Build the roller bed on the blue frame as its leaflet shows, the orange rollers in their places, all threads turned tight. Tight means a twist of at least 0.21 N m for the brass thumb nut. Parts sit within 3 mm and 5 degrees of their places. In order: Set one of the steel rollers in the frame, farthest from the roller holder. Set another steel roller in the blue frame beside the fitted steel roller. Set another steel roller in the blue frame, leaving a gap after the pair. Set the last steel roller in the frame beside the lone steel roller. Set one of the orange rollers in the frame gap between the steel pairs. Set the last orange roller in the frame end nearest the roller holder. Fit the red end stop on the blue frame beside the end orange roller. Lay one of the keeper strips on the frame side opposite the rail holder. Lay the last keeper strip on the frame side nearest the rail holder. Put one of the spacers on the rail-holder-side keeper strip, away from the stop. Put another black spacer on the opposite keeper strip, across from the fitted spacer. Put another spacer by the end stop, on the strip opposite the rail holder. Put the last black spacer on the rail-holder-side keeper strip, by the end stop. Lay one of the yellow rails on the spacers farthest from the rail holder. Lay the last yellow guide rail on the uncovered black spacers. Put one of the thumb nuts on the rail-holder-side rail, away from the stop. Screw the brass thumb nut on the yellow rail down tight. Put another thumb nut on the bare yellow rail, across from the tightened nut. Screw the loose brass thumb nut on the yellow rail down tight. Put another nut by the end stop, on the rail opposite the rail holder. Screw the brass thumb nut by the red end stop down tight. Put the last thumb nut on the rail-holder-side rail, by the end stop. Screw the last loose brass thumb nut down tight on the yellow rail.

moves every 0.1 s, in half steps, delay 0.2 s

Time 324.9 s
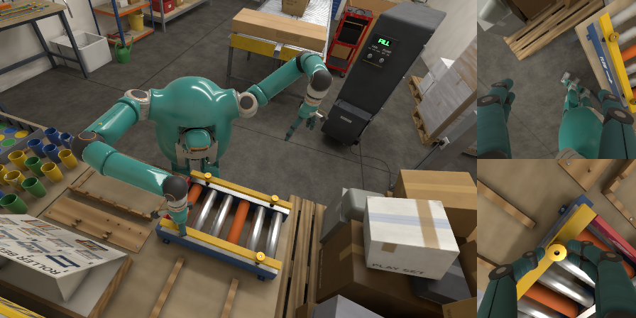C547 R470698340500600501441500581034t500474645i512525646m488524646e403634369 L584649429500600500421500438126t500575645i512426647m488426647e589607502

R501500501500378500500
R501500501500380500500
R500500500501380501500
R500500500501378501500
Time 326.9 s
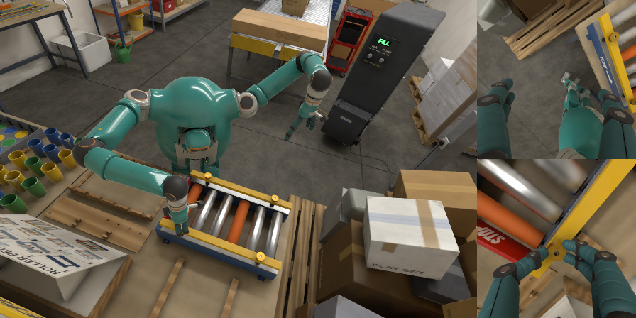C547 R470698340500600500513500401019t500481645i512517645m488517645e402640369 L584649429500600500421500438126t500575645i512426647m488426647e589607502

R500498497499624499500t500523490
R500498497499622499500t500522490i500484494m500484494
R499498499500622500500
R499498499500622500500t500521491i500485494m500485494
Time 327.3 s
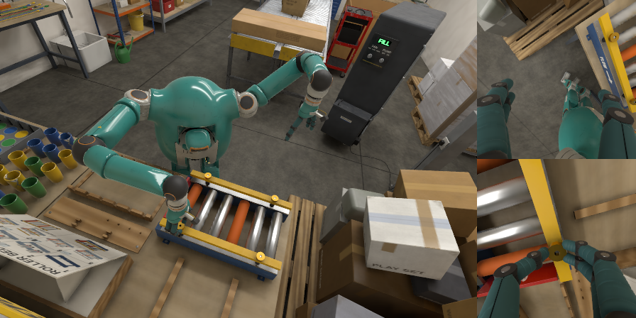C547 R471698340500600500431500427018t500481645i512516645m488517645e402638369 L584649429500600500421500438126t500575645i512426647m488426647e589607502

R499498499500622500500
R500498500499622499500
R500498500499622499500e501484501
R500498500500622500500
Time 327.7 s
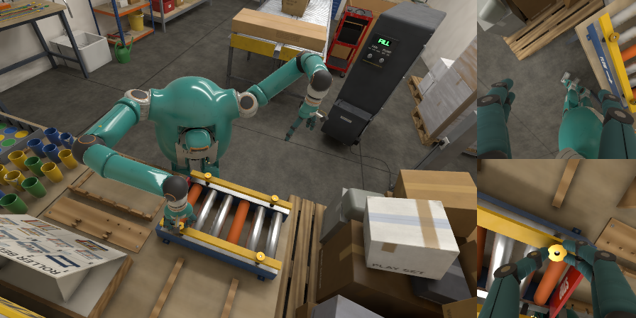C547 R470698340500600500400500508019t500481645i512517646m488517646e402637369 L584649429500600500421500438126t500575645i512426647m488426647e589607502

R500498500500620500500
R500498500500620500500
R500498500500622500500
R500496500500622500500
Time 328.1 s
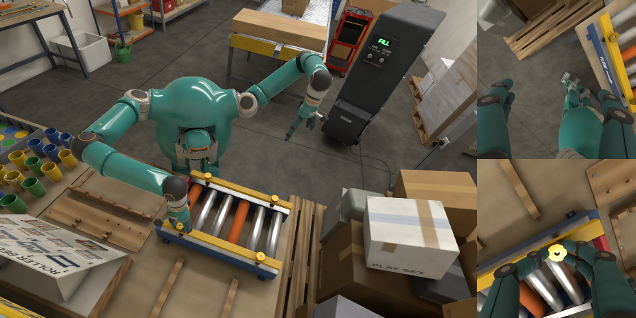C547 R470698340500600500443500582018t500481645i512517646m488517646e402634369 L584649429500600500421500438126t500575645i512426647m488426647e589607502

R501496501497622500500
R501498501497622500500
R501496501499622499500e504480504
R501496499500622497500
